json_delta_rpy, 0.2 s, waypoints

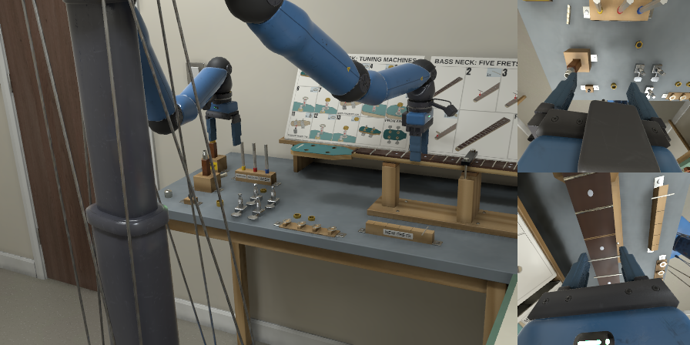R 684 -264 183, 0 0 -100, -98 -18 0, 55. L 529 328 179, 0 0 -100, 0 -100 0, 94. Base. Camera -866 -1021 734, 71 62 -33, 64 -77 -6

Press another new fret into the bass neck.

{"right": {"position": {"x": -0.4, "y": -0.2, "z": -14.1}, "rotation": {"roll": 0.1, "pitch": 0.3, "yaw": 0.0}, "grip": 0.47}, "left": {"position": {"x": 1.9, "y": -0.5, "z": -1.1}, "rotation": {"roll": 0.0, "pitch": 0.1, "yaw": 0.0}}, "base": {"forward": -0.2, "left": 0.0, "turn_left": 0.0}}
